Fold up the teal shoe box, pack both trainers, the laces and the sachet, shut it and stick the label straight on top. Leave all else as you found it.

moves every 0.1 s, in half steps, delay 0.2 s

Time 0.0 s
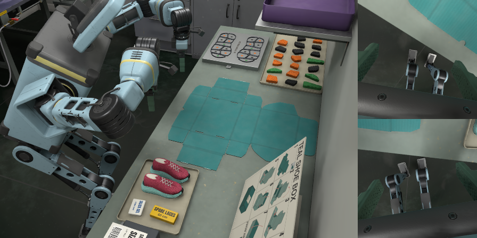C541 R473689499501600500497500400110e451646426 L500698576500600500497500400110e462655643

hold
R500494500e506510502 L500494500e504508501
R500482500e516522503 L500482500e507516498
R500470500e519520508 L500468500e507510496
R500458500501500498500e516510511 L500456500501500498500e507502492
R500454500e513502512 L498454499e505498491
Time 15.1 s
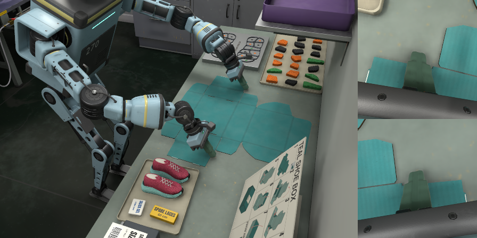C541 R525735471551584480464499407000e421673476 L574735579550584481464500407000e501675651

R436510548 L434510547e493502575
R434510547 L434510547e490498570
R434510547 L434510547e487500565
R437510544 L436510548e484500562
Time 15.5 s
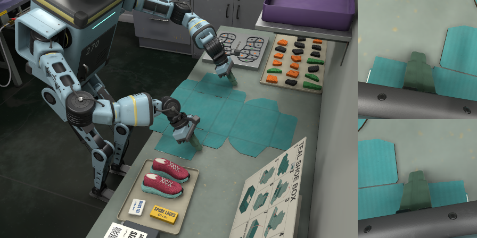C541 R512735480552583479464499407000e411675470 L561735588551584480464500407000e499676667

R443510539 L437510546e483500558
R452510536 L437510544
R462510529 L442510541
R476510518 L452508536
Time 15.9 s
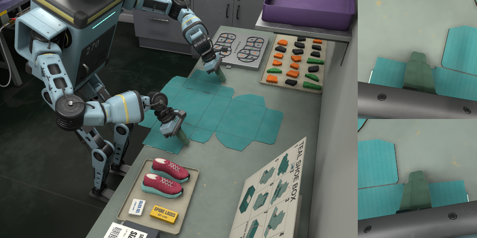C541 R501735488551583480464499407000e404676466 L548735597552583480464500407000e496675680

L462510529
L476508518
L486508511
hold
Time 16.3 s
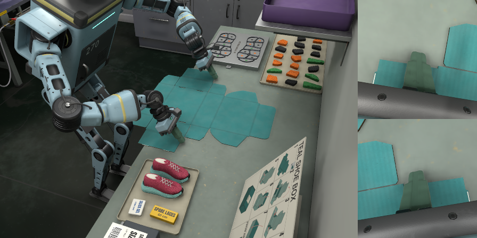C541 R499735489551583480464499407000e403676466 L541735602551584480464500407000e493675686

hold
R481482524504500507514 L507476504483502510510
R465460548505500512529 L522448502463506514516
R459458567505500512500e513482500 L536442492455506512500
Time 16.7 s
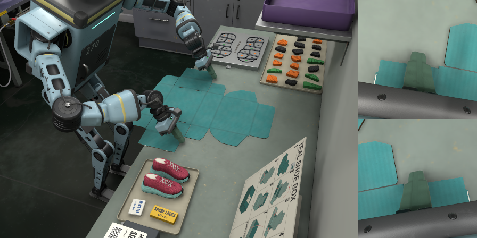C541 R497734491549585481464500407000e403675466 L542734602548584476463495407006e492674688

R455484583504500514531e519494508 L540464483455508512507
R453498588505500512500e525508516 L546474478454508514500
R455498591505498512518e528512519 L547474481454506514508
R452498592505498512500e533514522 L547474482455506512500
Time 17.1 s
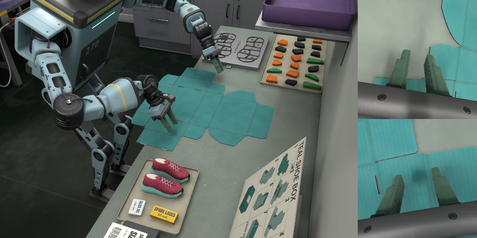C541 R488729508542589484464500407044e406674467 L550724599538575446460460417023e490671694

R452496592503500511517e536516527 L545472480455506510508e498530485
R452498592503500511500e540518535 L536484471455508512500e494552471
R455500589505500512514e541520539 L528494462455508512508
R463516589505500512500e541528545 L523502459457506512500
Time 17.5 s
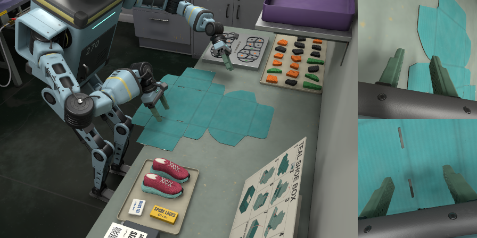C541 R477728529535593487465500406075e414678473 L560718594528555421462431438039e490677691

R473532584504500509500e539534551 L517504457455506512508
R486534556502500507500 L516504459455506512500
R495532526 L515504463459506511500
R500530506 L509500476474504505500
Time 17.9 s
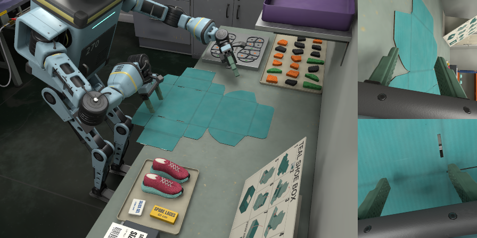C541 R471733546528595489464500407088e422684482 L565719585520527406467411467055e488692677

R500528500500500500503 L502502486
R501518498 L505504476
R500508500 L509508457
L510510445
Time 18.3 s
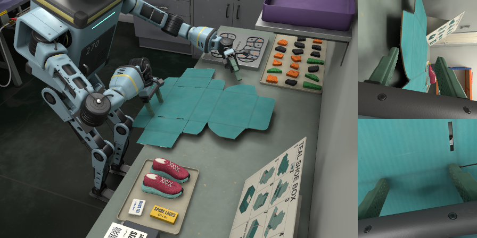C541 R471738546528595489464499407091e421686484 L566719580518516403469407479055e489695667

L509510448502500501482
L507502469
L503496490500500500472
L502492501
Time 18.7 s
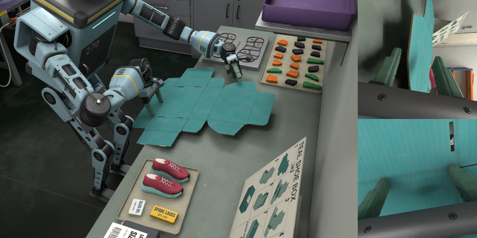C541 R471738546528595489464499407091e421687484 L568721570517517403469408478037e491694657

L500492500
hold
hold
L499500502
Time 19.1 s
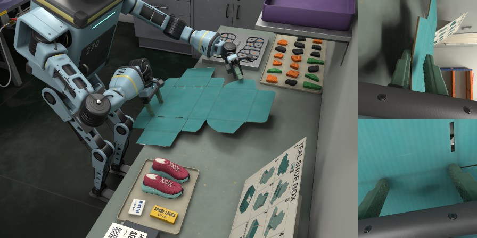C541 R471739546528595489464499407091e421687484 L568719570517517403469408478020e491694657

hold
L500500500500500500497
hold
L500500500500500500497
L500500500500500500497
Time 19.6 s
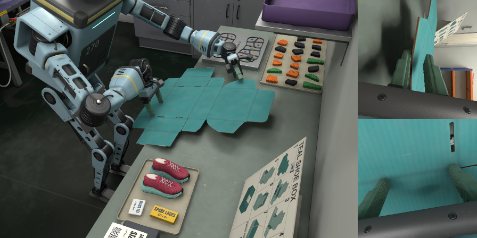C541 R471739546528595489464499407091e421687484 L568719570517517403469408478017e491694657

hold
L500500500500500500497
hold
L500500500500500500497
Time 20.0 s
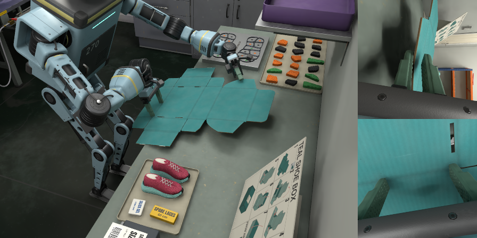C541 R471739546528595489464499407091e421687484 L568719570517517403469408478011e491694657

hold
L500500500500500500497
hold
hold
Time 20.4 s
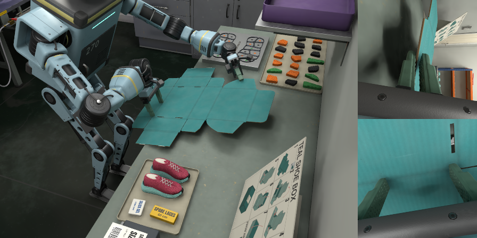C541 R471738546528595489464499407091e421687484 L568719570517517403469407479005e491694657

R502500499501500498500 L502504501
R511484497496500486500 L502516499501500498500
R524466490489500472500 L505524497499500496500
R545466482489498472500 L502518499
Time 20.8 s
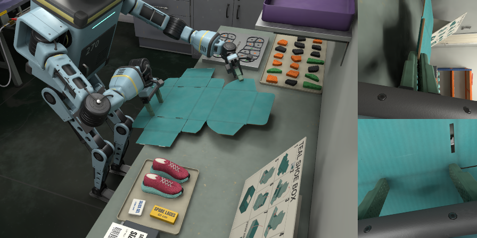C541 R471738546529595488464500407091e421686483 L568720570517516403469407479003e491694656

R566472475492500477500e512478495
R575476472492500479500e515476498
R575478472492500479500e513482500
R567492476491500474500e506496502
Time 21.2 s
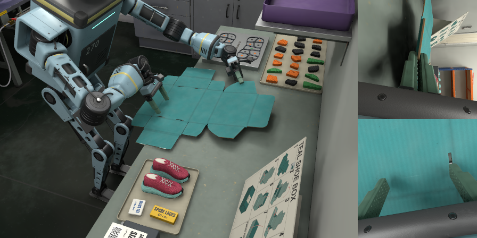C541 R483731542547586482465500407091e423682483 L569723569517516403468408479003e491694654

R558506479489500468500e499508504
R537518486489500472500
R519522493495500482500
R507522498497500489500
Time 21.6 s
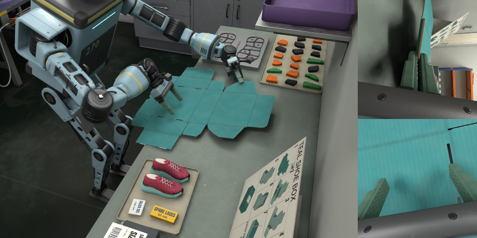C541 R497730537564573475465500406091e424683484 L569723570518516403468408479003e491694654

R500522500496500493500 L498496499499500496500
R498524501497500495500 L491474504493502481497
R496526501499500496500 L481450509487508465500
R494526498 L473442513487514459500
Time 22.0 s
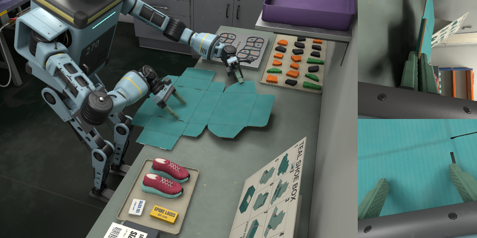C541 R498734536570566473464500407091e423686485 L568722569518514403465408480003e490696656

R494526498 L469444514489518459506e494504527
L464450515491520460500e496500528
L460452515491520460500e497502526
R496526499502500507500 L458456517491518460506
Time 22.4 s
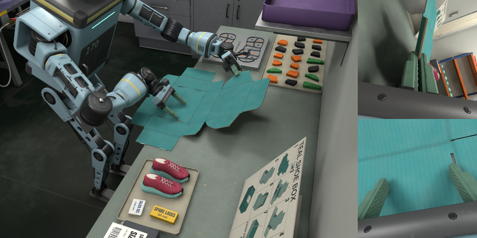C541 R498734536572563472465500406091e422687485 L562710572511501401438422492003e487698662

L453460518493518458500
L451464519496518457500
L449468518498516458500
L449474518498514458500
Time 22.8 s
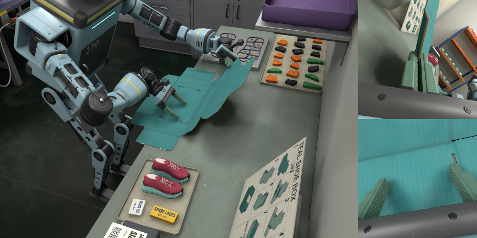C541 R499734537573563472465500406091e422687485 L552701576497495400416446505003e485700669

L447478518498514458500
R492526498502500507500 L444486519500514456500e485500537
L444490519500512456500e482500541
L444496519500510456500e477502541
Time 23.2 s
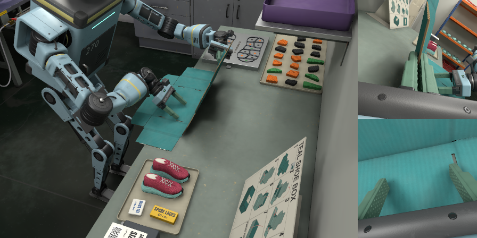C541 R499734537573563473465500406091e422687485 L540696581487497401404476514003e481701677

R495526496 L444502519502508457500
L442506519503506455500
L445510517503504455500
L447516516503504455500
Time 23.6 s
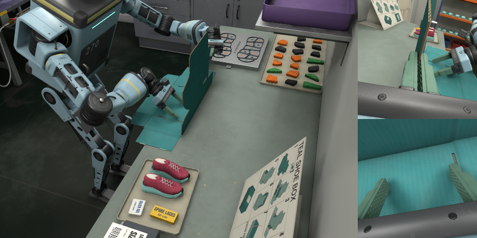C541 R499734537573563473465500406091e422687485 L528696586481504402402510519003e475702687

L447522516503502455500
L450526515503500455500e460500545
L452530513505498456500
L455534512503496455500
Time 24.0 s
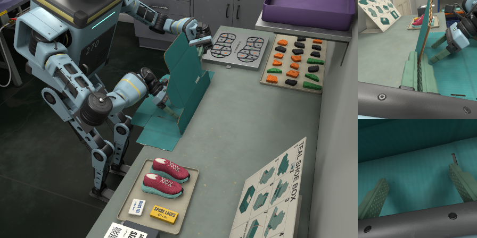C541 R498734537573563473465500406091e422687485 L516700591483511402412542520003e466703696

L464534510502496463500
L497508497501498496500
L532480482501504532500
L551468475501506548500
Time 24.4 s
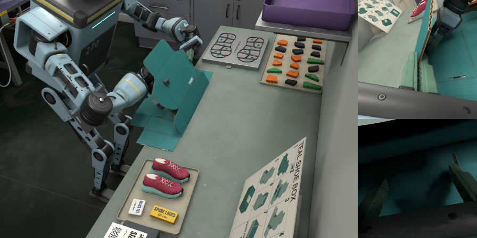C541 R498734537573563473465500406091e422687485 L507705594490517402426565519003e459703701

L557470475497504551500
L560476474497500551500
L562480474497498551500
L564484473496496551500e541494452
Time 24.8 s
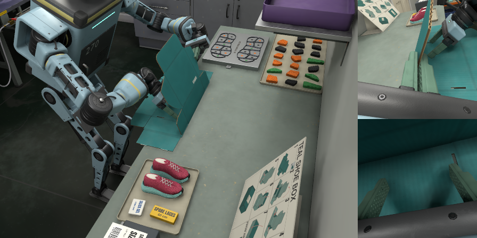C541 R498734536573563473465500406091e422687485 L517699590481511402409536522003e471702692

L565488471496496551500e537494452
L565494471496494549500e533496451
L564500473496490549500e527496452
L566506473498488549500e524496453
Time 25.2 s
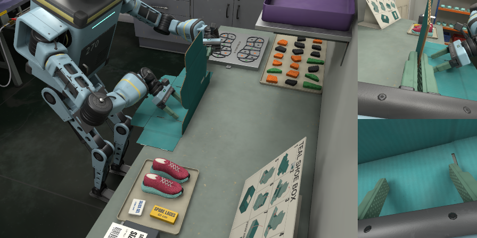C541 R498734537573563473465500406091e422687485 L531696585480502402402500520003e479700681

L566510473499486548500e522496454
L566518473501484548500e519496458
L561522476502484544500e515494463
L539516487500488527500e508498479
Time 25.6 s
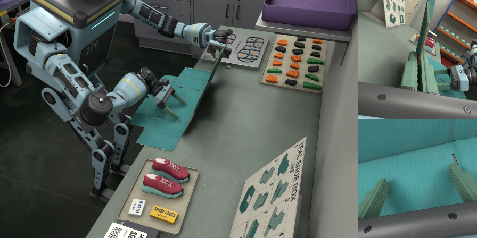C541 R498734536573563473465500406091e422687485 L544698579488496401408464513003e484699671

hold
hold
L504500501
L504502501500498500537
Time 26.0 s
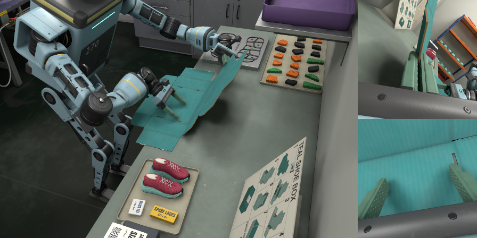C541 R498734536573563473465500406091e422687485 L550700576494495400415448508002e486699668

hold
L502502501
hold
hold
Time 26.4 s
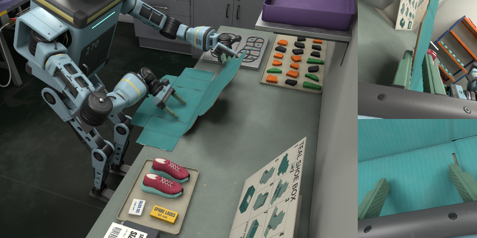C541 R498734537573563473465500406091e422687485 L551700577495495400415448507031e486699668

hold
R496526499504500509500 L501504504
R497528497508500523500 L504504537
R499530496514500537500e513482500 L505506568501500502494
